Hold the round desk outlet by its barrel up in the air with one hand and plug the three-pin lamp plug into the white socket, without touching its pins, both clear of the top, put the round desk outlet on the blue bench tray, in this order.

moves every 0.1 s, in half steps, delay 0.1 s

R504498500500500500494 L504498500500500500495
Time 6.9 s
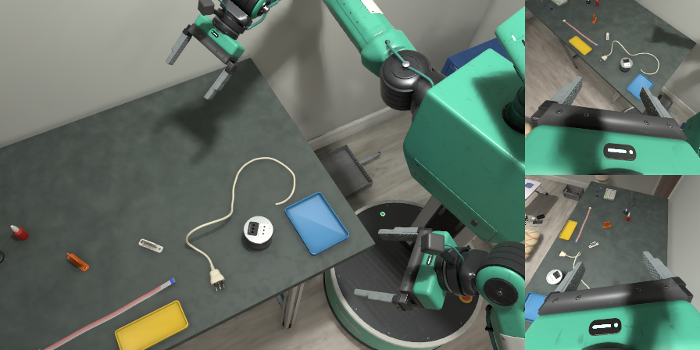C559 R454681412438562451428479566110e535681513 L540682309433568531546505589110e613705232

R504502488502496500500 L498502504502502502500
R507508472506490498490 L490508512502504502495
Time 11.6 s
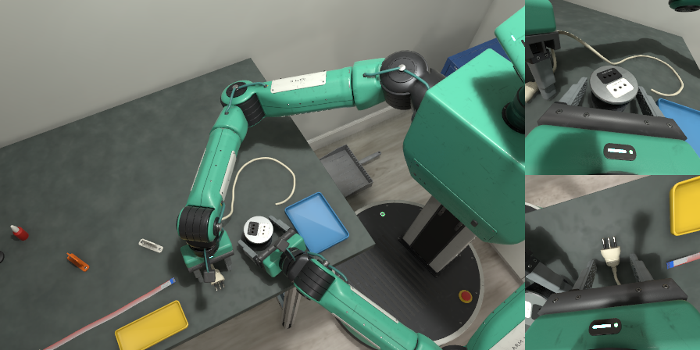C559 R465769333507598483408500460064e483723433 L489763360439538570576500565092e600762275

hold
R504498500502500500460 L502498498500500500460
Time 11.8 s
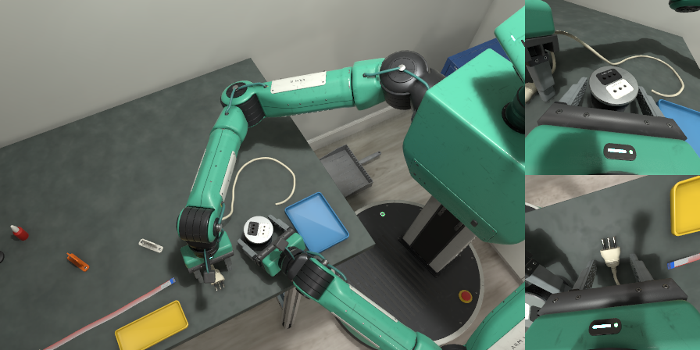C559 R465769333507598483408500460064e483723433 L489763360439538570576500565092e600762275

R504498500502500500460 L502498500500500500460
R504498500500500500460 L502498500500500500460
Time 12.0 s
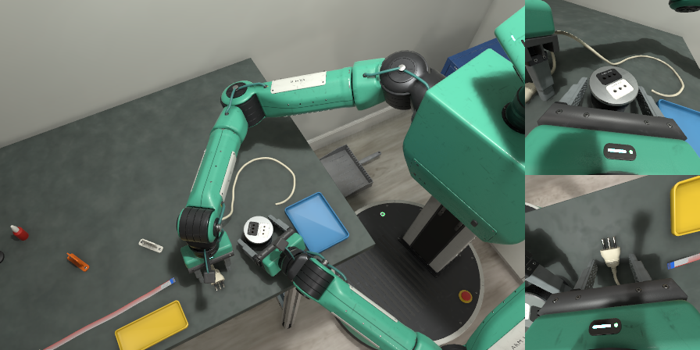C559 R465769333507598484408500460049e483723433 L489763360439538570576500565082e600762275

R504498500500500500472 L502498500500500500490
R502498500 L502498500500500500490
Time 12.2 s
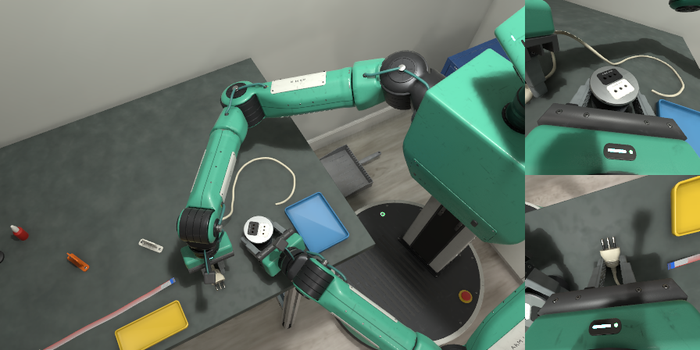C559 R465769333507598484408500460026e483723433 L489763360439538570576500565069e600762275

L502498500500500500490
hold
hold
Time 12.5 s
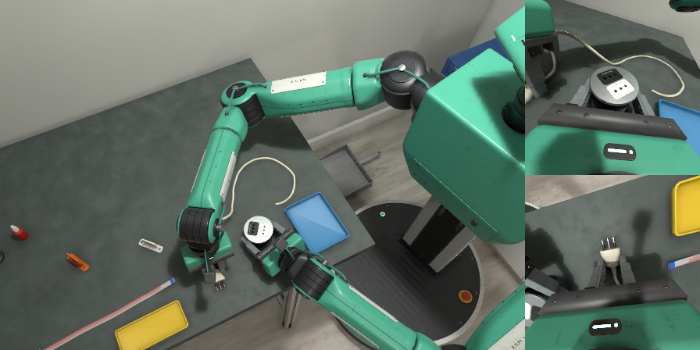C559 R465769333507598484408501460026e483723433 L489763360439538570576500565069e600762275

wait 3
L504498500
L504496500
hold
L504496500
hold
hold
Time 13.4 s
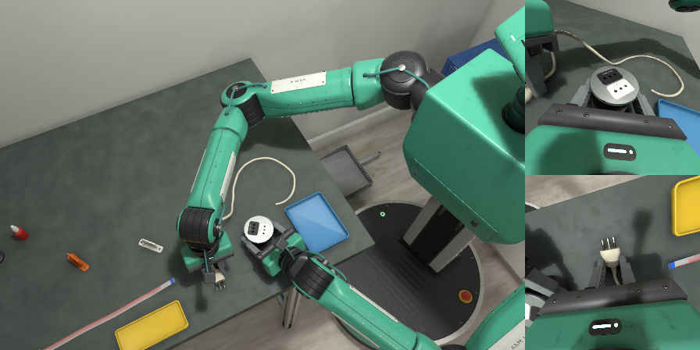C559 R465769333507598484408501460026e483723433 L489763360440538570576500565069e600762275

R506480502500500498500 L504482498
R508462504502502494500 L506466496
